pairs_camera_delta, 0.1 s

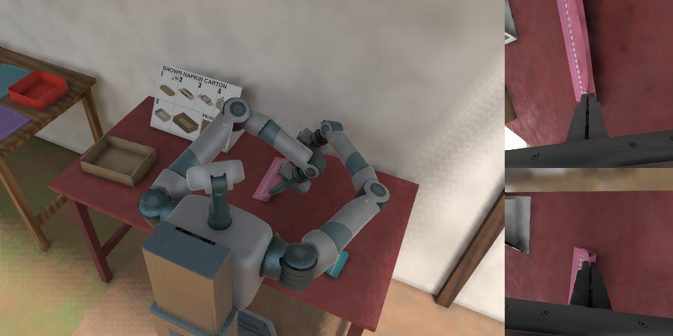R 170 -46 1917, -55 40 74, 73 66 18, 2. L 81 96 1771, -55 40 74, 73 66 19, 2. Base. Camera 2158, 2 -71 -70

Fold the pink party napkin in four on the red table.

R: position x=+15 y=+14 z=+4 rotation rx=+2.8 ry=-4.8 rz=+4.9 grip=-2 | L: position x=+15 y=+14 z=+5 rotation rx=+2.9 ry=-4.4 rz=+4.5 grip=-2 | base forward=+0 left=+0 turn_left=+0.0
